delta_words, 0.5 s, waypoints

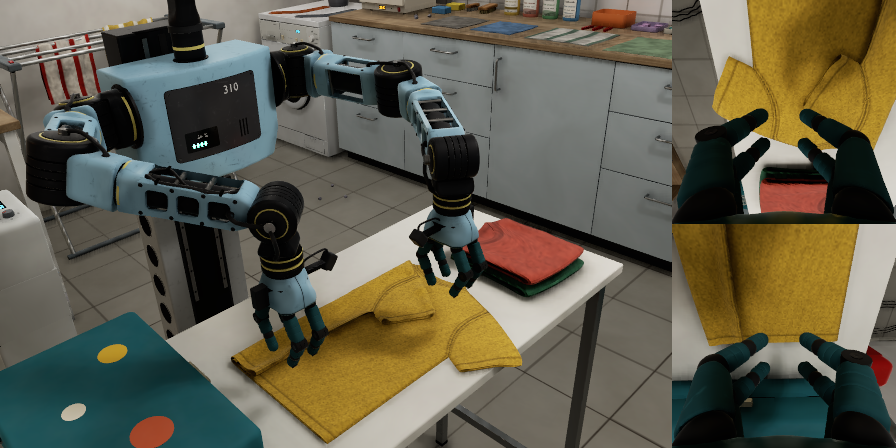R -102 586 733, 0 100 0, 65 0 -76, 31, tips 19 -24 131, 19 24 131, -19 24 131, -19 -24 131. L 155 585 886, 0 100 0, -65 0 76, 32, tips 19 24 131, 19 -24 131, -19 -24 131, -19 24 131. Base. Camera 688, -3 47 88, 100 6 0

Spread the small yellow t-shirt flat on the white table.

R right 3 down 3 near 3 tipaway 0 open 1t500500500i500501500m500501500r500500500 L right 3 down 3 near 3 tipaway 0 close 1t500500500i500500500m500499500r500501500 B573500500
